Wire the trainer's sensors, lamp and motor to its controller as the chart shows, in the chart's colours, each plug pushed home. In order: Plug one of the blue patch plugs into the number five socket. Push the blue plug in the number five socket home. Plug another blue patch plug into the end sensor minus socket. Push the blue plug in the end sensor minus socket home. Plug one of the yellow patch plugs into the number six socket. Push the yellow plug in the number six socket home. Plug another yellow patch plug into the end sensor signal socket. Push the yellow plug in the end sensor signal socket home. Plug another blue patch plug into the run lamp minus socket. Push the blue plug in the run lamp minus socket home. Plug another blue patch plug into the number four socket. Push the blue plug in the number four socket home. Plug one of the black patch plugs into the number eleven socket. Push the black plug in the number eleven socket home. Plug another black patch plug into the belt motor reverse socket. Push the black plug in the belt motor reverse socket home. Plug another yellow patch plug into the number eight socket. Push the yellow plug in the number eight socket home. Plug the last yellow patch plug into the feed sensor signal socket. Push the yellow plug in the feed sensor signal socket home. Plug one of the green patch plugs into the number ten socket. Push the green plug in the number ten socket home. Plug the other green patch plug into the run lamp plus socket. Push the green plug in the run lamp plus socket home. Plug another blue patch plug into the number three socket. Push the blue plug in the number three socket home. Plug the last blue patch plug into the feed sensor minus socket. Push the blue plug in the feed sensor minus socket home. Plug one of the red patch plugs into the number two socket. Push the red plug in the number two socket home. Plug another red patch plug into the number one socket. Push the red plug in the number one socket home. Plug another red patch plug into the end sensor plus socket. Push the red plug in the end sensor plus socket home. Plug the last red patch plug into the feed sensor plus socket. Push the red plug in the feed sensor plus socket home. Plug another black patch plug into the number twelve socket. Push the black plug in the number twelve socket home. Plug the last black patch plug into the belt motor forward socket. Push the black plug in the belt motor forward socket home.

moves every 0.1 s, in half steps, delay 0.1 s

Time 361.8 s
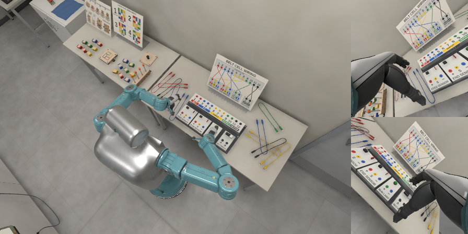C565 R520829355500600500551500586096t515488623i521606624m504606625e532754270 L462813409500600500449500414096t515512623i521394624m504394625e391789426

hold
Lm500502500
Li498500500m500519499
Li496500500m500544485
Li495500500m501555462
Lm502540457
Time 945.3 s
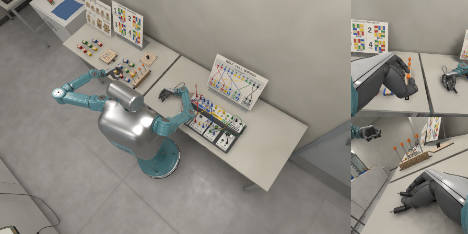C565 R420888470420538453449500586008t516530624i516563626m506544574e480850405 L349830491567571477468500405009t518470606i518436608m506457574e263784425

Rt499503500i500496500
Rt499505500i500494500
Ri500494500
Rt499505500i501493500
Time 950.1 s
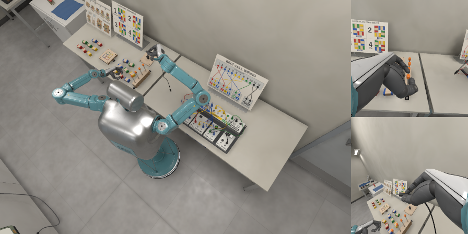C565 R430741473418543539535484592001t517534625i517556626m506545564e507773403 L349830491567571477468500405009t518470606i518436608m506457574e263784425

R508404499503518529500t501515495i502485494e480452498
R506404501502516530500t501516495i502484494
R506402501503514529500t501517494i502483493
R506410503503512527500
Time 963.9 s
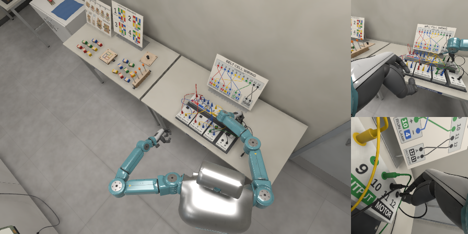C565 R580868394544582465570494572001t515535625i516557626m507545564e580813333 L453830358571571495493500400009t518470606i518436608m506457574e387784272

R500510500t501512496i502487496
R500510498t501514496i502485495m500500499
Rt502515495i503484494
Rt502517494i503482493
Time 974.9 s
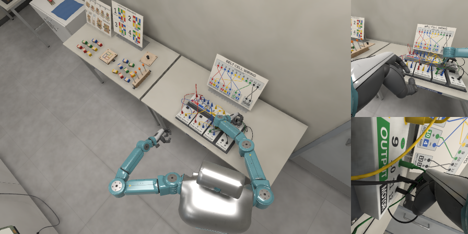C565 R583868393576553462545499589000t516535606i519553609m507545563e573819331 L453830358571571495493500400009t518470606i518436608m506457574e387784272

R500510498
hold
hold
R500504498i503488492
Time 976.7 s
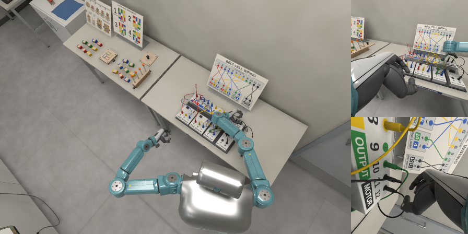C565 R580858395576553462545499589011t518529607i518565608m506543574e571814333 L453830358571571495493500400009t518470606i518436608m506457574e387784272

R480484498
R463468494500500502500t500503499i500497499m500500499
R465462490499496508500t500501500i500499500m499500500
R486466486496492516500t500503499i500497499m500500499
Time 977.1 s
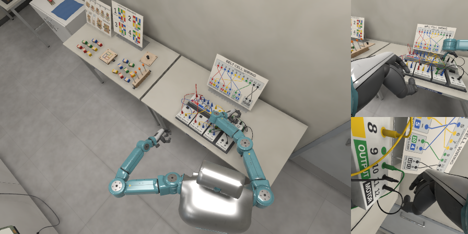C565 R574853394575555463544500590009t518530606i518564607m506543574e571811333 L453830358571571495493500400009t518470606i518436608m506457574e387784272

R505468478495486526500t500499500i500501500m500500501e594470507
R513464471494480536500e615470502
R518464464491476543500t500499500i500501500e626460489
R523464462488472547500e628448477
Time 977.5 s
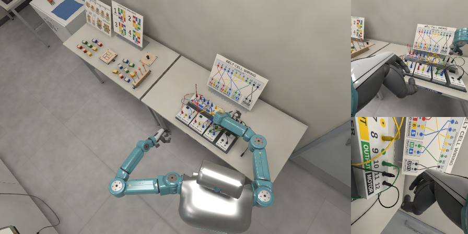C565 R576847389565570470529513595009t518530606i518565607m506543574e593804333 L453830358571571495493500400009t518470606i518436608m506457574e387784272

R525470459488472551500e625446465
R525478459488472553500e618468454
R523486460488472553500e607494446
R523492460486470553500
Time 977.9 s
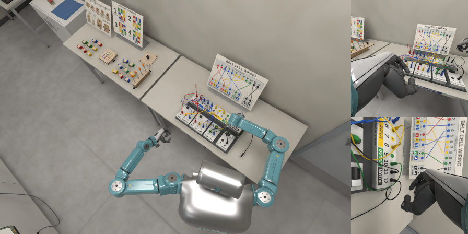C565 R580843381546585475504526596009t518530606i518564607m506543575e612797328 L453830358571571495493500400009t518470606i518436608m506457574e387784272

R523500460486472553500
R523506462486472553500
R521514462486472553500
R521524460484474552500
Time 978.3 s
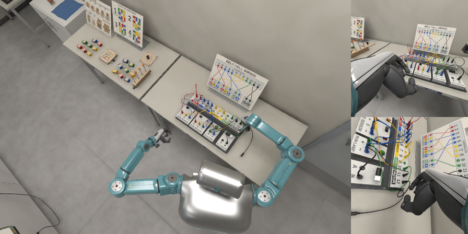C565 R583844372514595472469531590009t518530606i518564607m506543575e633803312 L453830358571571495493500400009t518470606i518436608m506457574e387784271

R521536458483474554500
R519546456483476554500
R518562452485478555500
R514576447485480555500
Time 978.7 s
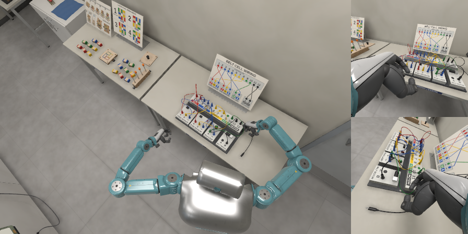C565 R586853362484590460443524578009t518530606i518564607m506543575e641813300 L453830358571571495493500400009t518470606i518436608m506457574e387784271

R511596445486482553500
R507608444486484549500
R502606448487486541500
R499592456492488533500
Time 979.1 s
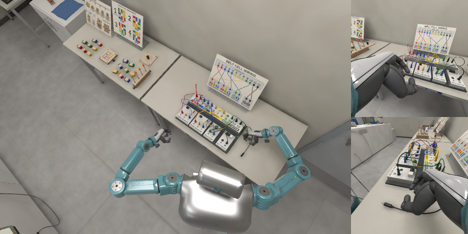C565 R587871352461577449429510570009t518530606i518564607m506543575e642823293 L453830358571571495493500400009t518470606i518436608m506457574e387784271

R496572467495490526500
R497554477496492520500
R495530487
R498510496500498504500
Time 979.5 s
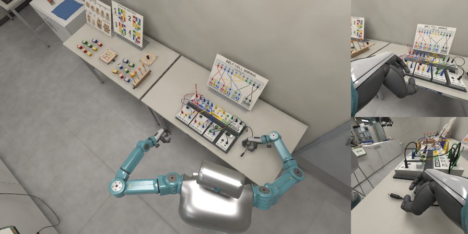C565 R586884345452567443424500565009t518530606i518564607m506543575e638833291 L453830358571571495493500400009t518470606i518436608m506457574e387784271

hold
hold
R500500500
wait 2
R484504482500502498500
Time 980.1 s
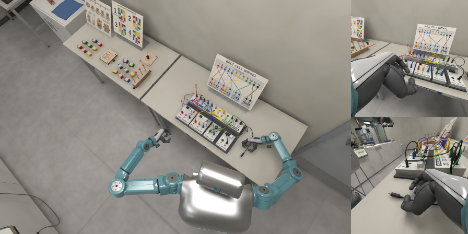C565 R586885345452567443424499564009t518530606i518564607m506543575e637834291 L453830358571571495493500400009t518470606i518436608m506457574e387784272

R470508464498506498500
R465514456498506498500
R470518462500506500500
R479524475
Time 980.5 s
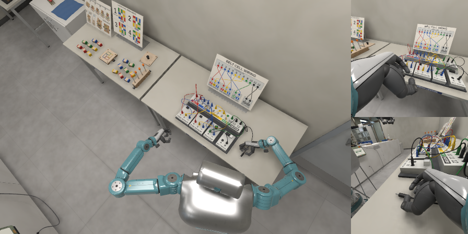C565 R580887337451567445426501567009t518530606i518564607m506543575e640835284 L453830358571571495493500400009t518470606i518436608m506457574e387784272

R488526486
R495520495
R498514498
hold
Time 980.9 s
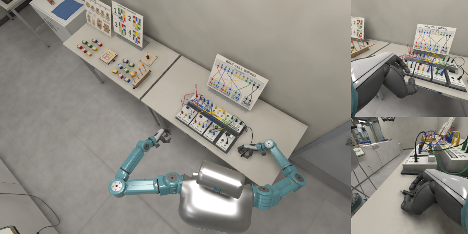C565 R578891335450567445426500568009t518530606i518564607m506543574e640837283 L453830358571571495493500400009t518470606i518436608m506457574e387784272

R500508500i500500501
Rt499500501
Ri499500501m500501500
hold
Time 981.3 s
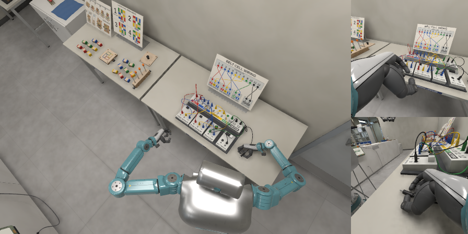C565 R578891336450567446427500568009t518530606i518564607m506543574e639837283 L453830358571571495493500400009t518470606i518436608m506457574e387784272

R500508498t499500500i500497500
Ri500496501
hold
Ri500495500
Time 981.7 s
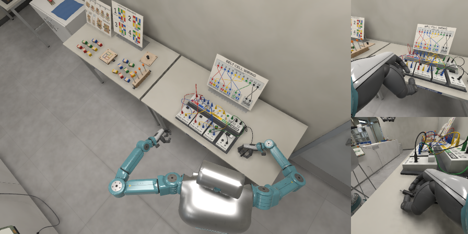C565 R578891336450567446427500568008t518529606i518561608m506544574e639837283 L453830358571571495493500400009t518470606i518436608m506457574e387784272

Ri500495500
Ri500495500
Ri500495500
Ri500495500
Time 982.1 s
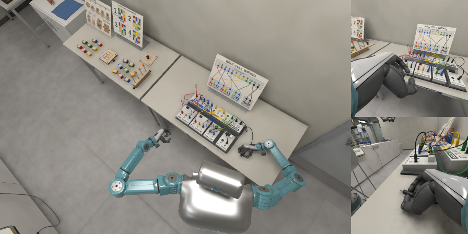C565 R578891336450567446427500568005t518530606i519556608m506544574e639837283 L453830358571571495493500400009t518470606i518436608m506457574e387784272

hold
Rt499502499i500500499
Rt500505498i501498498m500500498
Rt500506498i501496497m500500497
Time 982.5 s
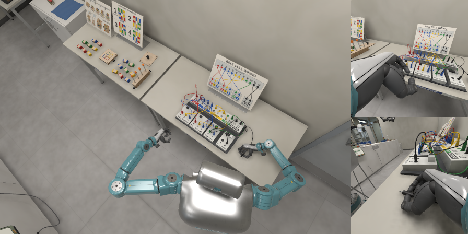C565 R578891336450567446427500568004t518531606i519555607m506544574e639837283 L453830358571571495493500400009t518470606i518436608m506457574e387784272

hold
Rm500500497
Rm500500497
hold
Rm500500497
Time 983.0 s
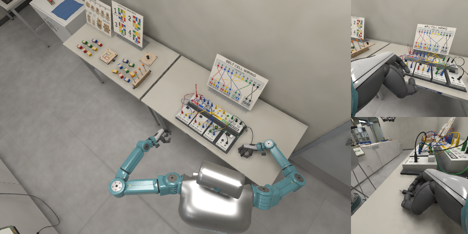C565 R578891336450567446427500568003t519533606i519556608m506546571e639837283 L453830358571571495493500400009t518470606i518436608m506457574e387784272

hold
R500490498498500498500t499506496i501492495m500500497
R498466498t500507496i502491495m500500497e514476498
R491432505503502494500t500508496i502489494m500500497
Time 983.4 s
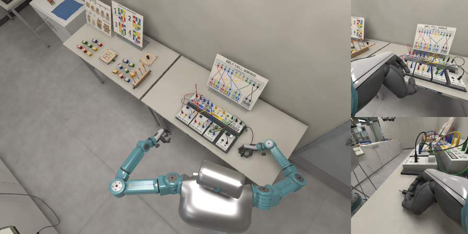C565 R578888335450568446426501568002t518534606i519556608m506546568e641835282 L453830358571571495493500400009t518470606i518436608m506457574e387784272

R485410510506502487500t500504498i502491496m500500497
R474398519507504479500t500502499i500493497
R463394526505504474500t500503498i499492496m501500498
R452396531506504468500t500504498i500491495m501499498
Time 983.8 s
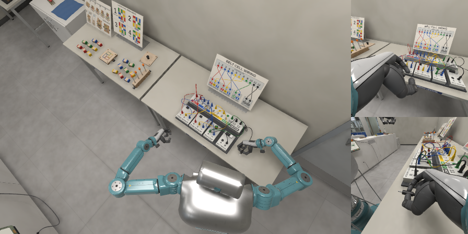C565 R574871338458575450428506570002t518534606i520556609m506546565e645827283 L453830358571571495493500400009t518470606i518436608m506457574e387784272

R441402535508506465500t501506497i502490494
R435412539511506459500t501507496i502489493
R431422542512504453500
R433440542516504450500t500504497i496492494m500500499e434442611
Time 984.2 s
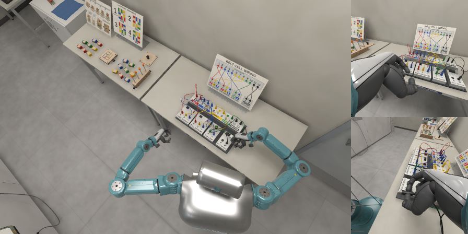C565 R561850347483589457436523573001t517533607i526554609m507545563e638816303 L453830358571571495493500400009t518470606i518436608m506457574e387784272

R439458539522502450500t502503497i494494495
R450476532526502451500
R458490527530500451500t502504497
R467504524534500454500t501505496i501492495
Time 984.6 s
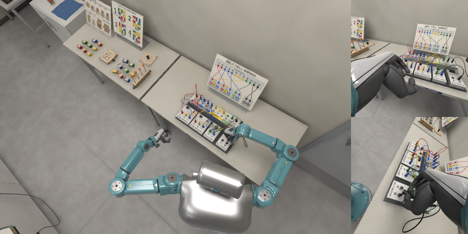C565 R551844355516595475447530579002t519533607i519555608m507545562e622805321 L453830358571571495493500400009t518470606i518436608m506457574e387784272

R473518521535500458500t500507496i501491495
R480530518537500458500t500508495i501490494
R486542516539500460500t501509495i502489494
R490556513541502463500
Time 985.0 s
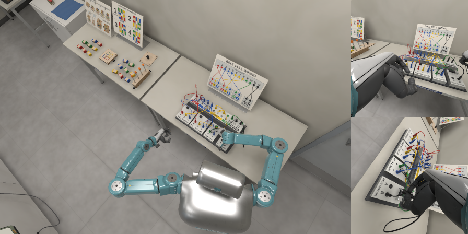C565 R548849359542591497454524586002t519533607i519555608m507545562e612802327 L453830358571571495493500400009t518470606i518436608m506457574e387784272

R495568511542504465500
R495574511540504467500t500509494e435528518
R497578510536504470500e436536513
R495570507527504475500e439538507
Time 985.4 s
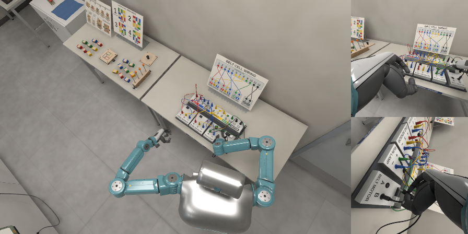C565 R547864363565573522462506592002t519533607i519555608m507545562e596809332 L453830358571571495493500400009t518470606i518436608m506457574e387784272

R495560505518504480500
R496538503512502487500
Ri502490494
Rt500508495i502491495
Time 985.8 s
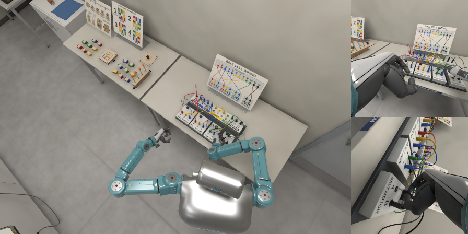C565 R546872364572563527464501593002t519533607i519555608m507545562e588814332 L453830358571571495493500400009t518470606i518436608m506457574e387784272

Rt499505496i501494496
Rt499504497i501495497
hold
hold
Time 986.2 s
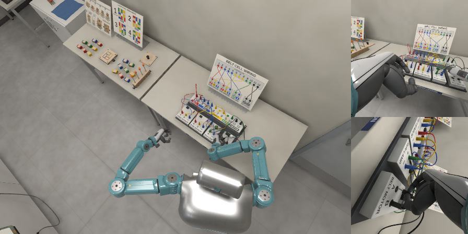C565 R547872364572564527464501593002t519533607i519555608m507545562e589814332 L453830358571571495493500400009t518470606i518436608m506457574e387784272

hold
R498500500504492486500
R496498498509486473500
R494496497512482467500
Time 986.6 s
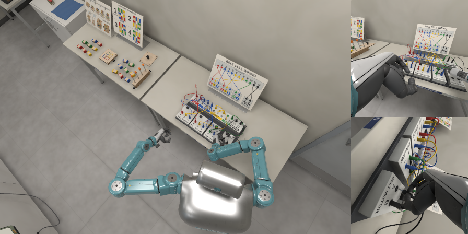C565 R546872364576556533459502591002t519533607i519555608m507545562e586813333 L453830358571571495493500400009t518470606i518436608m506457574e387784272

R494494497512482467500e474512499
R494496499510482467500e485528494
R494498497510484469500e491532493
R496498500507488479500
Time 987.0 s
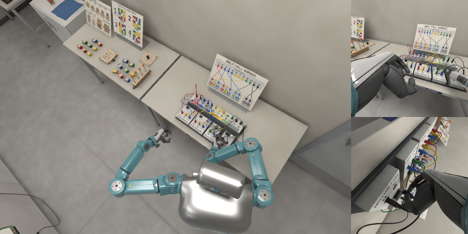C565 R546870365581536545450505586002t519533607i519555608m507545562e582816332 L453830358571571495493500400009t518470606i518436608m506457574e387784272

hold
hold
hold
R500504498500500504500e509512495
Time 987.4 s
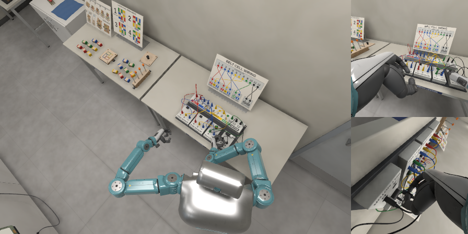C565 R545870365582530549447506584002t519533607i519555609m507545562e581818332 L453830358571571495493500400009t518470606i518436608m506457574e387784272

R502510498499502508500e515520492
R502512498e511522491
R500510500502500502500e507518495
R500512500
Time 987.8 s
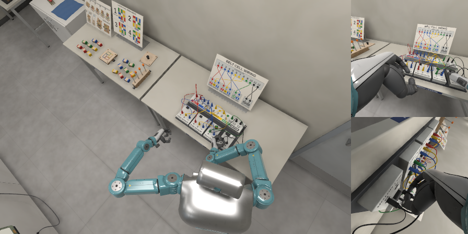C565 R545872364581533548447505585002t519533607i519555609m507545562e583822330 L453830358571571495493500400009t518470606i518436608m506457574e387784272

R500510500
R500506500
hold
hold
